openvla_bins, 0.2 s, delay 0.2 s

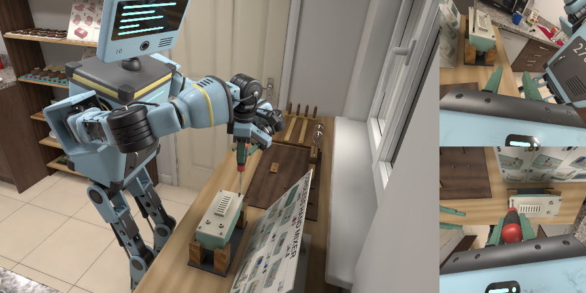R 66 27 890, -1 86 50, -13 50 -86, 29. L 77 21 1121, -71 60 -36, -70 -56 45, 42. Base. Camera 760, 2 -87 -50

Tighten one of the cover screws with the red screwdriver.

128 128 128 128 128 128 1 128 128 128 128 128 128 98 128 128 128
